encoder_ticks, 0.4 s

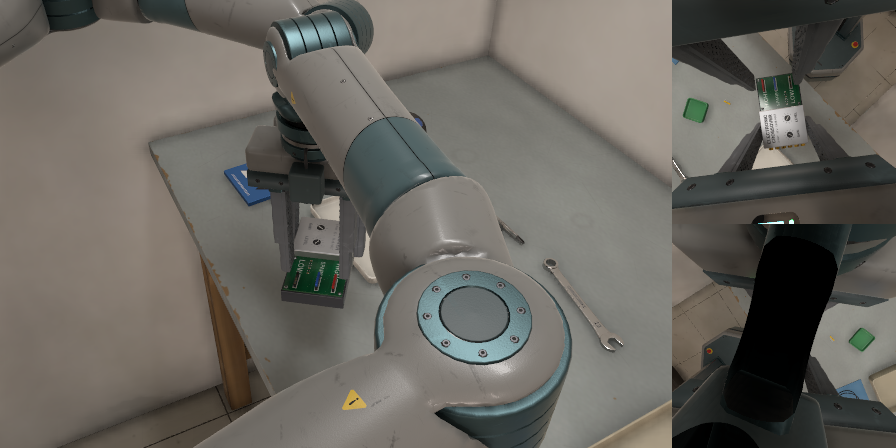R joints 96 0 -87 82 -85 93 -148, 581 121 159, 0 0 -100, 77 -64 0, 56. L joints 97 37 -99 89 110 -82 -80, 628 182 120, -16 -20 -97, -77 64 0, 75. Torso joints 622. Camera 321 -373 713, 37 65 -66, 87 -50 0
3135,2051,1052,2983,1077,3109,365,56,3157,2470,917,3061,3304,1111,1138,75,622

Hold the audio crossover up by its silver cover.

3132,2053,1051,2985,1074,3105,365,56,3157,2470,918,3060,3306,1108,1132,65,622
